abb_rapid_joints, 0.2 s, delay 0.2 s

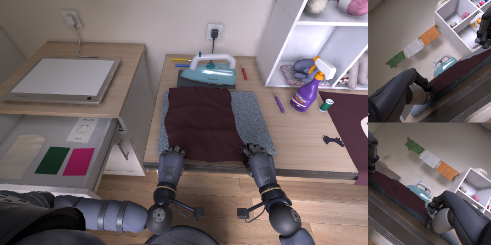R joints -18 26 -22 117 -44 -6 60, 456 -109 774, 70 32 -65, 59 27 76, 17, tips 15 31 124, 21 63 125, 4 64 125, -12 62 121, -27 64 109. L joints 9 36 -77 120 -71 -82 93, 403 106 772, 77 6 -64, -64 -5 -77, 0, tips 14 -44 125, 22 -53 126, 4 -52 126, -13 -47 121, -27 -49 109. Torso joints 630. Base. Head 15 52. Camera 122 19 1334, 59 16 -79, 26 -97 0
T_ROB_R: MoveAbsJ [-17.9,26.1,-22.1,117.3,-44.1,-6.4,60.1], vmax, fine, tool0;
T_ROB_R: g_MoveTo 17.2;
T_ROB_R: Set_thumb [15.0,31.4,124.2];
T_ROB_R: Set_index [20.7,63.0,125.2];
T_ROB_R: Set_middle [4.0,64.1,125.2];
T_ROB_R: Set_ring [-12.3,62.2,121.5];
T_ROB_R: Set_little [-27.3,64.4,109.2];
T_ROB_L: MoveAbsJ [8.8,36.1,-77.0,120.0,-71.2,-82.5,93.2], vmax, fine, tool0;
T_ROB_L: g_MoveTo 0.0;
T_ROB_L: Set_thumb [14.2,-43.5,124.7];
T_ROB_L: Set_index [21.6,-52.9,126.4];
T_ROB_L: Set_middle [4.4,-52.1,126.1];
T_ROB_L: Set_ring [-12.7,-47.1,121.2];
T_ROB_L: Set_little [-27.3,-48.8,109.3];
Set_torso [629.8];
Set_base [0.0,0.0,0.0];
Set_head [14.9,52.1];

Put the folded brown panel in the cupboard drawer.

T_ROB_R: MoveAbsJ [-17.8,26.4,-22.1,117.4,-43.9,-6.5,60.2], vmax, fine, tool0;
T_ROB_R: g_MoveTo 7.2;
T_ROB_R: Set_thumb [15.4,40.1,121.6];
T_ROB_R: Set_index [20.7,58.2,123.8];
T_ROB_R: Set_middle [4.0,61.2,123.9];
T_ROB_R: Set_ring [-12.3,57.8,121.5];
T_ROB_R: Set_little [-27.4,59.9,109.3];
T_ROB_L: MoveAbsJ [8.9,36.1,-76.9,119.7,-71.0,-82.3,93.4], vmax, fine, tool0;
T_ROB_L: Set_thumb [15.8,-51.2,122.4];
T_ROB_L: Set_index [20.9,-44.3,123.7];
T_ROB_L: Set_middle [4.7,-47.2,123.8];
T_ROB_L: Set_ring [-12.7,-46.9,121.1];
T_ROB_L: Set_little [-27.3,-48.7,109.3];
